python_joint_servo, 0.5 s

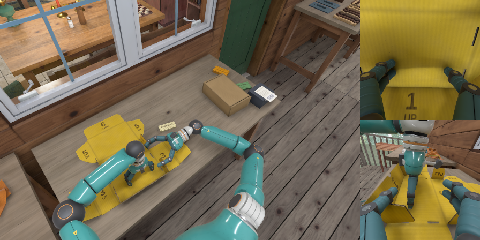R joints 60 72 -16 105 -42 54 -165, 524 -132 103, 9 97 -22, 98 -5 18, 93, tips 0 -55 145, 12 54 147, -12 55 147. L joints 128 35 -78 87 -84 90 -13, 511 -44 19, 1 0 -100, -6 -100 0, 100, tips 0 59 146, 12 -58 147, -12 -58 147. Torso joints 270. Base. Camera 75 113 1006, 47 -40 -79, -61 -79 4
right.servo_j([1.040, 1.254, -0.281, 1.829, -0.727, 0.948, -2.879])
right.gripper.move(0.093)
right.move_thumb(0.000, -0.055, 0.145)
right.move_index(0.012, 0.054, 0.147)
right.move_middle(-0.012, 0.055, 0.147)
left.servo_j([2.236, 0.613, -1.362, 1.520, -1.465, 1.566, -0.230])
left.gripper.move(0.100)
left.move_thumb(0.000, 0.059, 0.146)
left.move_index(0.012, -0.058, 0.147)
left.move_middle(-0.012, -0.058, 0.147)
torso.move(0.270)
base.move(0.000, 0.000, 0.000)

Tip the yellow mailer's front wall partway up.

right.servo_j([1.095, 1.342, -0.413, 1.822, -0.588, 0.889, -2.998])
right.gripper.move(0.091)
right.move_thumb(0.000, -0.054, 0.146)
right.move_index(0.012, 0.055, 0.146)
left.servo_j([2.225, 0.599, -1.381, 1.510, -1.474, 1.567, -0.235])
left.gripper.move(0.085)
left.move_thumb(0.000, 0.054, 0.146)
left.move_index(0.012, -0.057, 0.147)
left.move_middle(-0.012, -0.054, 0.148)
